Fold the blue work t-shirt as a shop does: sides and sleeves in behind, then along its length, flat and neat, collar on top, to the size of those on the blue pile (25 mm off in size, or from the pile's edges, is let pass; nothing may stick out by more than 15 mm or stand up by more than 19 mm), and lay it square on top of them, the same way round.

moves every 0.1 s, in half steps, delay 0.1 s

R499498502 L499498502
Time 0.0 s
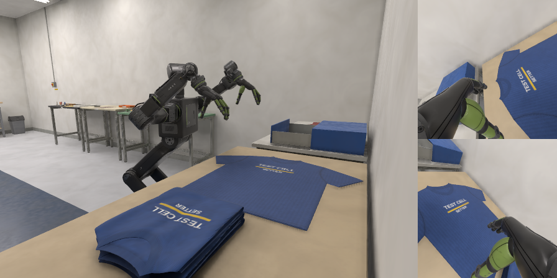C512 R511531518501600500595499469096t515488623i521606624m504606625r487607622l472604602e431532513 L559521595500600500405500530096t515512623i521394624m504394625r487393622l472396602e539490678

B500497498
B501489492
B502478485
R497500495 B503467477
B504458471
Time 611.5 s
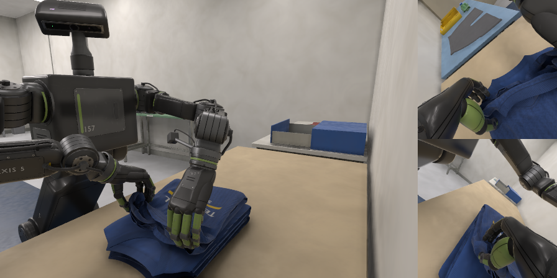C512 R458575398510598516552481583026t515524624i521564626m504566625r487561622l472562609e383528322 L497575367510598516552481583050t515486624i521420626m504420625r487420622l473418609e506524452

R501496504487500507500r500498500 L501496504485500508500
R499496504487500507500t500501500l500499500 L499496504485500508500
R499496504491500504500i500499500m500499500r500498499 L501496504491500506500
Rt500501500
Rt500501500l500499500 L499498502
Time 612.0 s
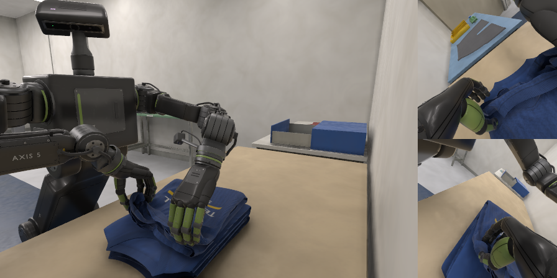C512 R458575398504600506553493584023t515525624i521561625m504564625r487558621l472560609e390526322 L497575367504600506553493584050t515486624i521420626m504420625r487420622l473418609e508527458

Rm500499500
Rt500502500i500499500r500499500
Rm500499500l500499500
R501498504m500499500r500498500
R503498505i500499500l500499500
Rt500501500m500499500l501499500
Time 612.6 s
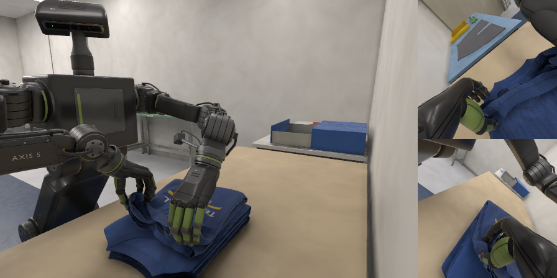C512 R458575398504600506553493584020t515527625i521560625m504563625r487557622l472558609e391526322 L497575367504600506553493584050t515486624i521420626m504420625r487420622l473418609e508527458

Ri500499500m500499500
Rt500502500r501498500l500499500
Ri500499500m500499500l500499500
hold
Ri500499500m500499500l500499500
Rt500501500i500499500m500499500
Rt499499500i501503501m500502501r499503500l499504501
Rt499492500i501512501m500511501r499512501l499511502
Rt500487500i500516500m500513500r500523500l500522500
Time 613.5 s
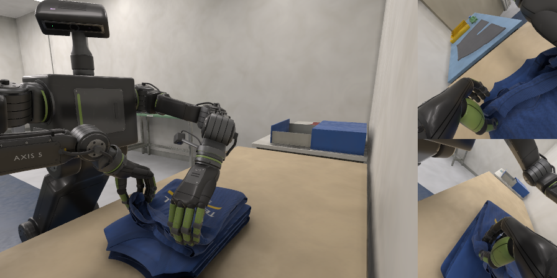C512 R458575398504600506553493584017t515528625i521559626m504561625r488556622l472557610e391526322 L497575367504600506553493584050t515486624i521420626m504420625r487420622l473418609e508527458

Rt500487499i500516499m500513499l500520499
Ri500511499m500510499l501510499
Rt500497500r500506499l501507499
hold
Rr500502500
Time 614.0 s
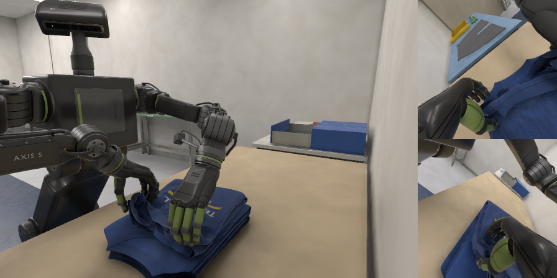C512 R458575398504600506553493584051t515513624i521579625m504579625r488579622l472580610e391526322 L497575367504600506553493584050t515486624i521420626m504420625r487420622l473418609e508527458

Rl500501500
hold
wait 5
R500492506491500506500t500491500i500510500m500509500r500509500l500509499 L499494504493500504500t500510500i500491500m500491500r500490500l500491500
R502488510484500510500t500486500i500514500m500514500r500514500l500513497 L500490508485500508500t500515500i500485500m500485500r500485500l500487498
R505490511482498511500 L501490512482500511500
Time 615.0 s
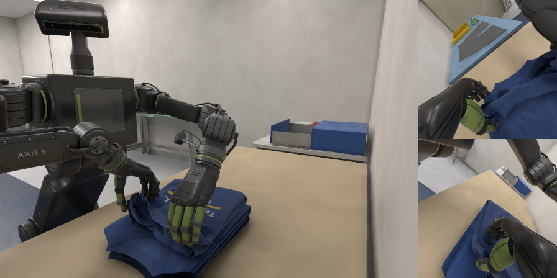C512 R458574398500600500553500585067t515506625i521589626m504588625r487589622l472592608e395524322 L497574367501600501553499585067t515494625i521412626m504412626r487412622l472409609e509529461

R503492512482498511500 L501494512482500511500l500495498
R501494512482500511500 L499496511482500511500
R501496512482500511500 L497496511482500511500
R503500512484500510500 L497500513483500513500
R503502514484500510500 L498502515482500511500
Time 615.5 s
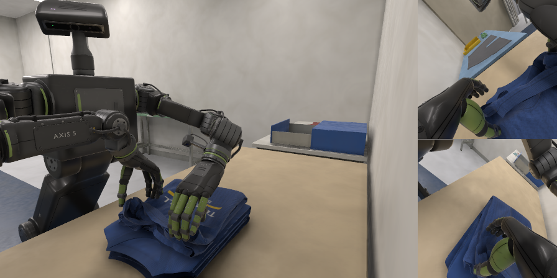C512 R459573400491599486552517584079t515500625i521594625m504594625r487595622l473594608e406521325 L497573369491599486552517583080t515501624i521406626m504405625r487406622l472405607e510535468

R501506514482500511500 L498506517484500510500
R501508514484500508500 L498508517486500510500
R500506510489500505500 L499504511489500507500e499514519
R499500504 L497500505
hold
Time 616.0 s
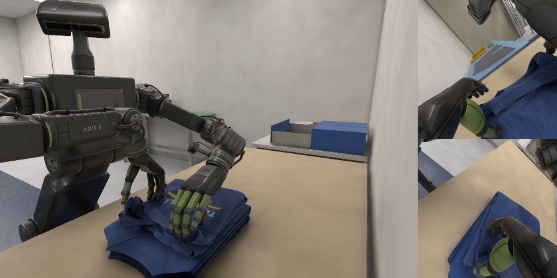C512 R460575403484595473551531580079t515499625i521594625m504594625r487595622l473594608e418519330 L496575372484595473550531580080t515501624i521406626m504405625r487406622l472404607e510542477

hold
hold
hold
R495500495 L495498497
R489500488 L492500492
R488500484 L491500488
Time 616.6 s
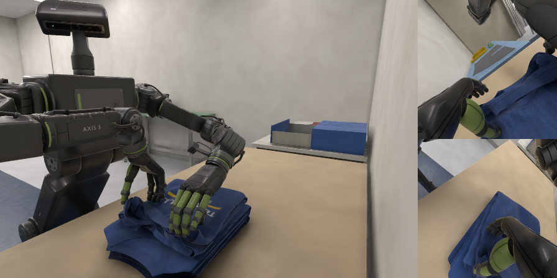C512 R459575401484595473551531580079t515499625i521594625m504594625r487595622l473594608e416519329 L496575371483595474550531581080t515501624i521406626m504405625r487406622l472404607e510542476

R488500484 L491500488
R488500486e481492488 L491500488
R488500486 L491500490
R490500486 L491498490
R490500486 L491498490
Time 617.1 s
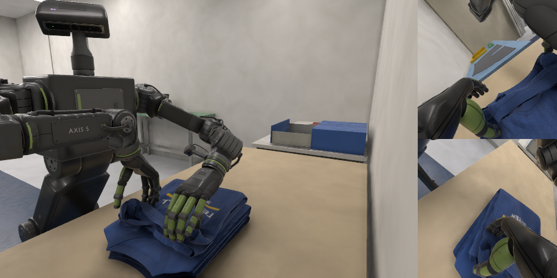C512 R456575397484595474551531580079t515499625i521594625m504594625r487595622l473594608e411518326 L494576368484595474550531581081t515501624i521406626m504405625r487406622l472404607e509542472

R488500484 L491498490
R488498484 L491498490
R488498486 L489498488
R488498486 L489498488
R488498486 L491498490
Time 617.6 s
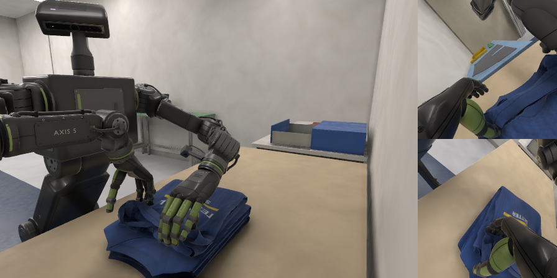C512 R453575393484595473551531580080t515499625i521594625m504594625r487595622l473594608e405518324 L491576364484595474551531581081t515501624i521406626m504405625r487406622l472404607e508542469

R490498486 L493498489
R490498486 L491498490
R488498486m500500501 L489498490
R488498486 L491498490
R490498486 L491496488
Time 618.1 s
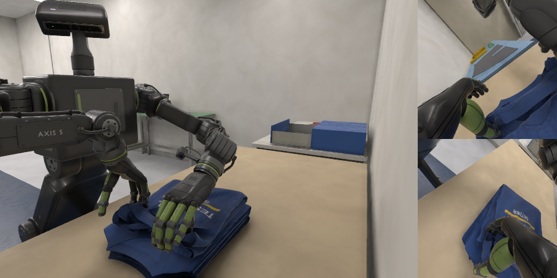C512 R450575388484595473551531580080t515499625i521594625m504595625r487595622l473594608e399518322 L489576361484595474550531581081t515501624i521406626m504405625r487406622l472404607e506542466

R490500486m500499500 L491496488
R488500486 L491498488
R488498486 L491498488
R489498488 L491498490
R494498493m500498500 L495498495
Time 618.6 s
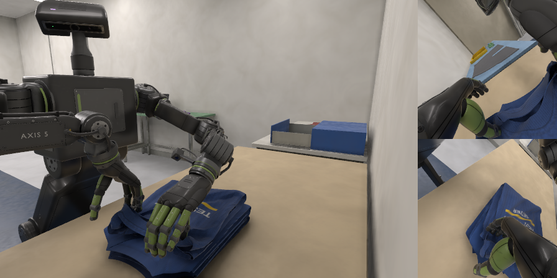C512 R448575384484595473551531580080t515499625i521594625m504595626r487595622l473594608e394518321 L487576357483595474550531581081t515501624i521406626m504405625r487406622l472404607e505542462

R498498499
R500498502500500500500 Lt500499500
hold
hold
hold
Rm500499499
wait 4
R501488504m500499501 L490498494
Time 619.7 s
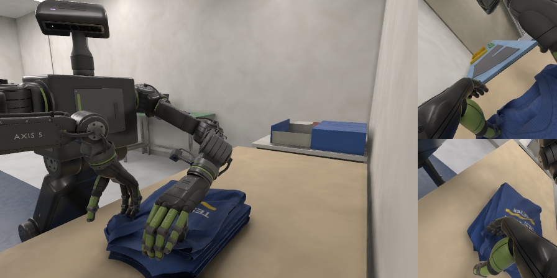C512 R447575383484595474551531581079t515499625i521594625m504594625r487595622l473594607e393518321 L487576356484595474550531581080t515500624i521406626m504405625r487406622l472404607e505542461

R502476508 L480500484
R501474506m500500501 L477502481
R499478504502500500500 L481502480e490494478
R499482502m500501500 L480500478
R497482503502500500500 L480500478
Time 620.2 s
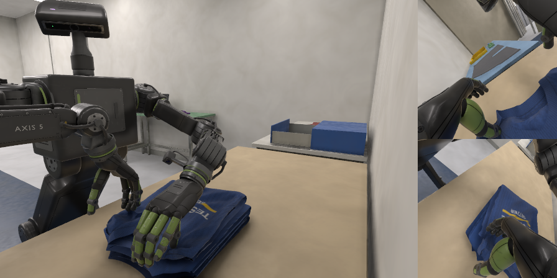C512 R447570384484595475551530581079t515499625i521594625m504594626r487595622l473594607e393515321 L482577351484595474551531581080t515500624i521406626m504405625r487406622l472404607e502541456

R497484503501500498500 L481502480
R494484501501500498500 L483500480
R492482500503500497500 L483496480
R489478499503500497500 L483492482
R484478496504500499500 L484488487
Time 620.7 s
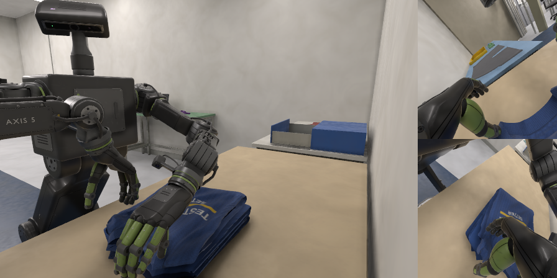C512 R446566383486596477551527582080t515499625i521594625m504594626r487595622l473594607e389514320 L477577344483595474550531581080t515500624i521406626m504405625r487406622l472404607e498541450

R482478492506500499500 L488482493
R482478492505500497500 L494478500501500498500
R484480492 L495478503503500497500
R483482490502500500500 L496478507505500497500
R483482490504500499500 L499476511505500497500
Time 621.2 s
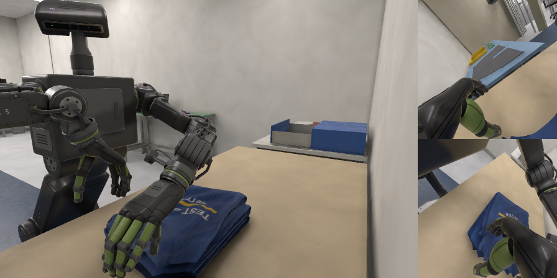C512 R441561381488597481551523583080t515499625i521594625m504594626r487595622l473594607e379512320 L475573343485596476551528581080t515500624i521406626m504405625r487406622l472404607e499537448

R483482490 L501474512
R483484490501500498500 L502474516504500499500
R484484487501500498500 L503470522505500497500e515476509
R484486487504500499500 L504470526505500497500e517472512
R484488487504500499500 L508470531503500497500
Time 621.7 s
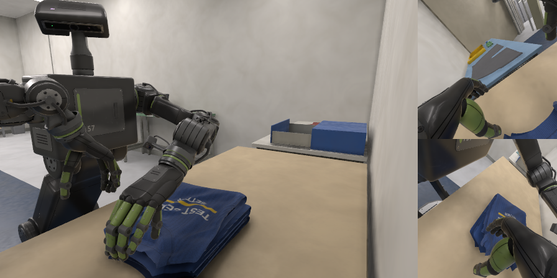C512 R437557377490598483552519583080t515499625i521594625m504594626r487595622l473594607e370511321 L475566347488597480552523582080t515500624i521406626m504405625r487406622l472404607e502531450

R484490487 L510470533503500497500
R490492494 L508480523
R496496501500500500500
hold
hold
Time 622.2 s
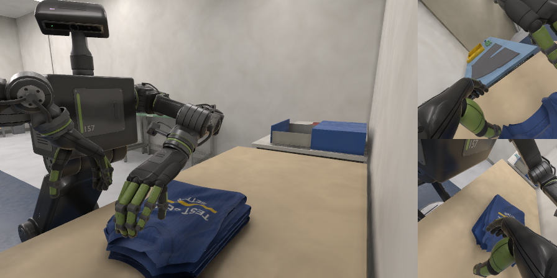C512 R434555375491598485552518584080t515499625i521594625m504594626r487595622l473594607e365511321 L477561352489598482552521583080t515500624i521406626m504405625r487406622l472404607e505529454

L507496513502500500500t500493500i500505500m500506500r500505500l500505502
L517494527t500487500i500511500m500512500r500511500l500511502
L526490539503500497500t500488500i500511500m500512500r500511500l500511502
L533490551505500497500t500489500i500511500m500512500r500511500l500513500
L544488561507500496500t500496500m500506500l500504500
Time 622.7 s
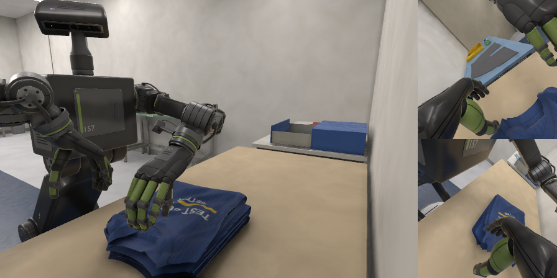C512 R434555374491598485552518584080t515499625i521594625m504594626r487595622l473594607e365511321 L481561357490598484552519583059t515490624i521415626m504416625r487415622l472415609e507528457

L550486568507500496500t500493500i500503500m500502500r500505500l500503500e525482551
L553484571507500496500t500498500i500504500m500504500r500505499l500502500
L553486573509500496500t500497500i500504500
L553486573509500496500t501492499i500506499m500504499r500502500
L553486573507500496500t501479496i500512498m500506499
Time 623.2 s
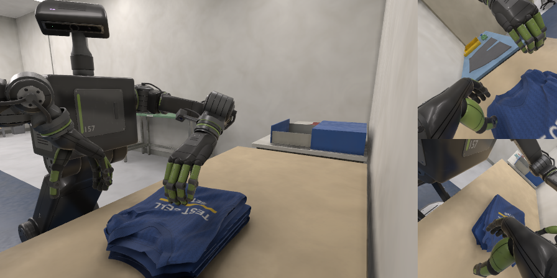C512 R434555375491598485552518584080t515499625i521594625m504594626r487595622l473594607e365511321 L495557375494599491553511584043t515482624i521424626m504424626r487425621l472422609e514525472

L551488572507500496500t500496500i500503500m500502500
L551488574509500496500t499507501i500497501m500499501
L553486573509500494500e508480548
L553486571509500494500m500498500e506478548
L553486573509500496500e503484545
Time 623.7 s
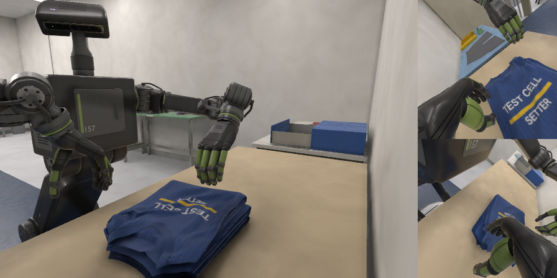C512 R434555375491598485552518584080t515499625i521594625m504594626r487595622l473594607e365511321 L511554396500600498553502585038t515479624i521426626m504426626r487425622l472423609e517520490

L553488573509500496500e500490543
L553488571507500496500e500486541
L552486569507500496500
L545486563507500496500
L538490552507500496500
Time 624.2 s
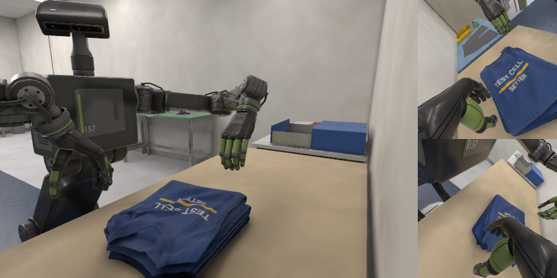C512 R434555375491598485552518584080t515499625i521594625m504594626r487595622l473594607e365511321 L526551416503600506553494585040t515481624i521426626m504425625r487425622l472423609e517517502

L529492540
L519494528503500497500
L508496515
L501498504
hold
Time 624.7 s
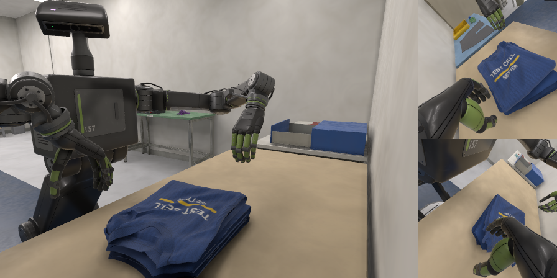C512 R434555375491598485552518584080t515499625i521594625m504594626r487595622l473594607e365511321 L532549424505599509552490585040t515481624i521426626m504425625r487425622l472423609e517516505

hold
L499498502
hold
R502500501t500511500i500488500m500489500r500488500l500488502
R511502501501500498500l500487502
R519506501t500510500i500488500m500488500r500489500l500488501
R525510502502500500500t500510500i500490500m500488500r500489500l500497500
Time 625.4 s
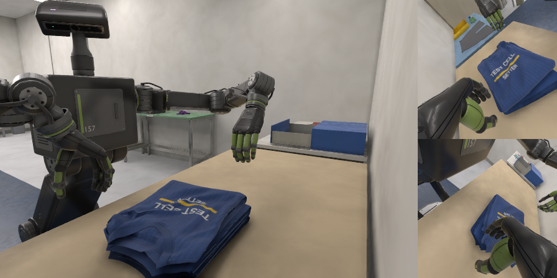C512 R437556375491599486552517584058t515510625i521582625m504583626r487584622l473581609e367512321 L532549424506599509552489585040t515481624i521426626m504425625r487425622l472423609e517516505

R533512502503500497500t500510500i500495500m500495500r500495500l500496500e532498496
R542514502503500497500t500503500i500495500m500495500r500495500
R546516503503502497500t500505499i500495499m500497499r500497500
R546518503505500497500t500502500i500498500
R546516503505500495500t500510498i500495499m500497499
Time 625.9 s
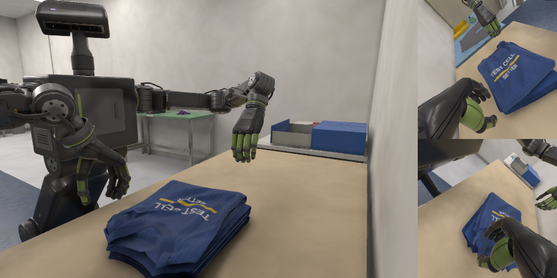C512 R449561375493599490552512584040t515519624i521573625m504574625r487575622l473577609e377513320 L532550424506599509552489585040t515481624i521426626m504425625r487425622l472423609e517516505

R544516503503500495500t499500500i500501500m500500501
R542516502503500497500t500498500
R535514501503500497500
R530510503503500497500
R521506503m500500499
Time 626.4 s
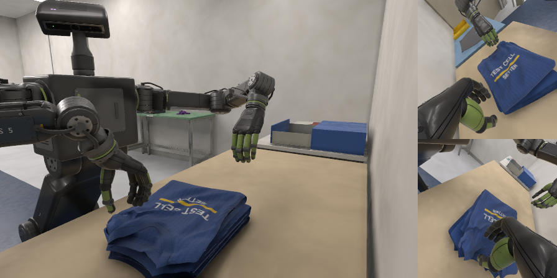C512 R460565375496600493553508585040t515519624i521574625m504574626r488575622l473577609e386516320 L532550424506599509552489585040t515481624i521426626m504425625r487425622l472423609e517516505

R511502501
R502500501
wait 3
L498498500
R498498500
R498498499
hold
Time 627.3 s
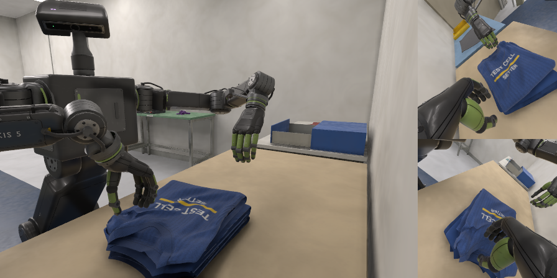C512 R462566375496600493553508585040t515519624i521574625m504574625r487575622l473577609e387517320 L532549424506599509552489585040t515481624i521426626m504425625r487425622l472423609e517516505

hold
hold
L489500505498500500500t501496500i500503500m500501500r500503500l500503500
L476502510t501489498i500507499m500503499
L465506517497500503500t501495500i500503500m500502500
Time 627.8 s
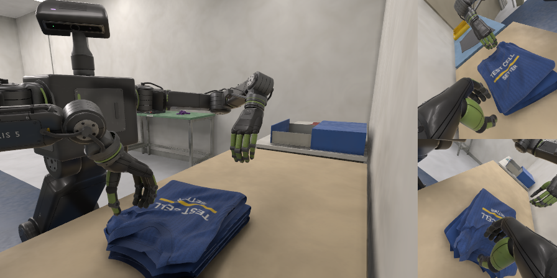C512 R461566375496600493553508585040t515519624i521574625m504574625r487575622l473577609e387517320 L531550424505600508552490585037t515479624i521428626m504426625r487427622l472424609e516517506

L455508519495502503500t501489498i500506499m500504499
L446514524493500504500t499505501i500498500m500501500
L438518526491500506500e484510551
L436522526491500506500t499507501
L439524528491500506500
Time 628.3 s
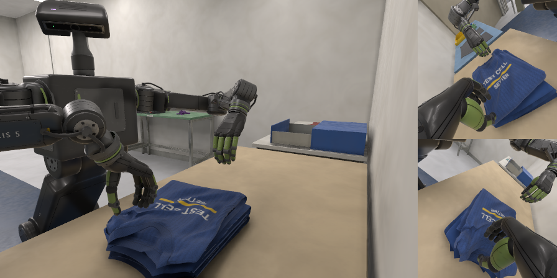C512 R461566375496600493553508585040t515519624i521574625m504574625r488575622l473577609e387517320 L517554430502600502553497585032t515476624i521430625m504429625r487428622l472425609e513520517

L440524525491500506500
L440526525493500506500
L442528525493500506500
L444530524491500506500
L444532524491500504500
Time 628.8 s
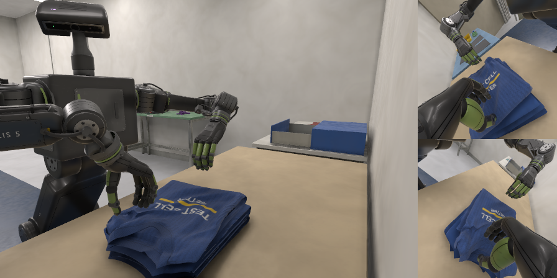C512 R461566375496600493553508585040t515519624i521574625m504574625r487575622l473577609e387517320 L500563437496600494553507585033t515477624i521429625m504429625r487428622l472425609e506524533

L446534524491500504500
L446538522491500506500
L450538521493500506500
L457536519493500506500
L465532515493500504500
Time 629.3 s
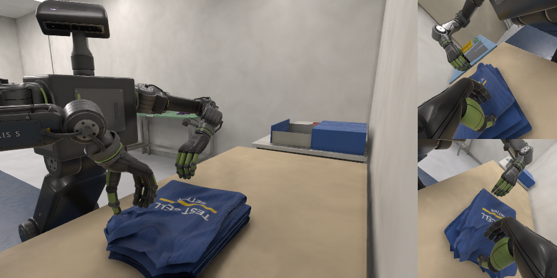C512 R461566375496600493553508585040t515519624i521574625m504574625r488575622l473577609e387517320 L487572442492599487552515584033t515477624i521429625m504429625r487428622l472425609e500525541

L472526511495500503500
L480518509
L491508504
L496502501
hold
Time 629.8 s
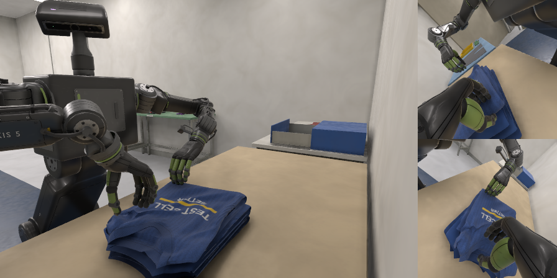C512 R462566375496600493553508585040t515519624i521574625m504574625r488575622l473577609e387517320 L482578444490598484552519584033t515477624i521429625m504429625r487428622l472425609e497526545

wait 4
L498498499
hold
hold
hold
L499504502502500500500t500502500i500498500m500498500r500498500l500499500
L499508504503500497500
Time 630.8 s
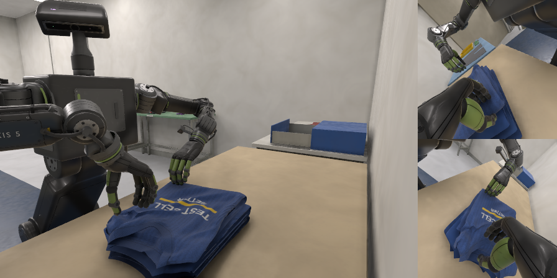C512 R461566375496600493553508585040t515519624i521574625m504574625r488575622l473577609e387517320 L482578444490598484552519584033t515477624i521429625m504429625r487428622l472425609e497526544

L499510504503500497500i500498500
L499510502
L498512500502500500500
L498510500
L500506500
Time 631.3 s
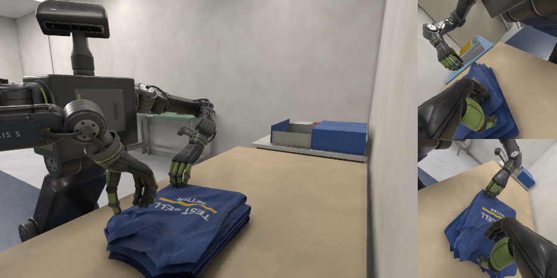C512 R461566375496600493553508585040t515519624i521574625m504574625r487575622l473577609e387517320 L482582445491599487552516584037t515479624i521427625m504427625r487426622l472425609e497527544

hold
hold
Lm500500501
hold
Li501499501
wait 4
L496500499t500495500i500507499m500506499r500505500l500505500
L495500497
